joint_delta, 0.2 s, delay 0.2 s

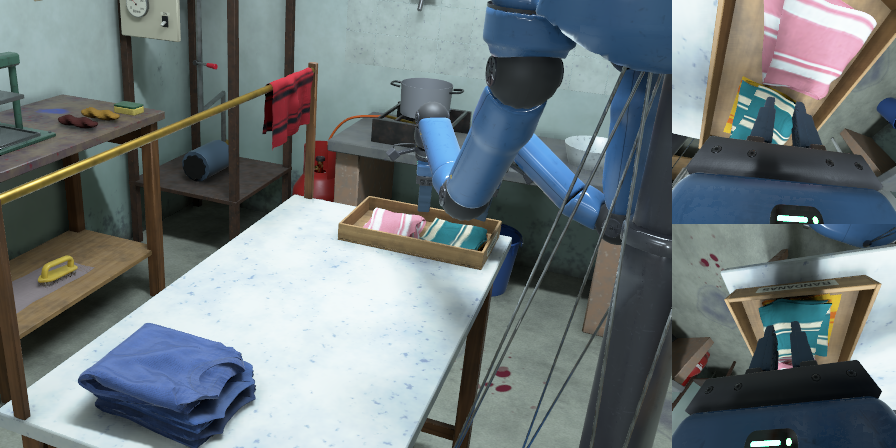R joints -4 -11 134 -4 -113 -22, 371 -206 94, 18 -5 -98, -40 91 -12, 22. L joints -40 31 79 2 -105 -103, 497 -142 95, 5 -8 -100, 59 -80 9, 27. Torso joints 670. Base. Camera -499 1269 759, 62 -68 -39, -72 -69 5

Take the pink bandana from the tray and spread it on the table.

L522494506494508633502 B500500500
